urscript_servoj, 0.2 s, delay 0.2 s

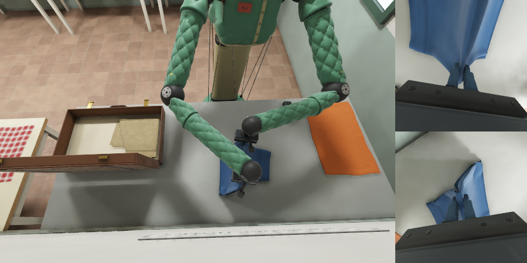R joints 61 21 -66 72 60 -92 54, 925 -84 953, 0 0 -100, -18 -98 0, 13. L joints 57 22 -74 98 59 -96 60, 722 -49 954, 0 0 -100, -17 -98 0, 12. Torso joints 857. Base. Camera 1096 -283 1894, -44 -1 -90, 2 100 -2
servoj([1.0656, 0.3721, -1.1547, 1.2498, 1.0534, -1.6007, 0.9442]) # right
rq_move(225) # right
servoj([0.9973, 0.3775, -1.2915, 1.7059, 1.0380, -1.6738, 1.0472]) # left
rq_move(227) # left
set_torso([0.857])
set_base([0.000, 0.000, 0.0000])

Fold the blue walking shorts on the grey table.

servoj([1.1137, 0.3892, -1.1392, 1.3170, 1.0885, -1.6769, 0.9778]) # right
rq_move(237) # right
servoj([1.0469, 0.3851, -1.2567, 1.7684, 1.0995, -1.7474, 1.0852]) # left
rq_move(240) # left
set_base([0.000, 0.000, 0.0003])
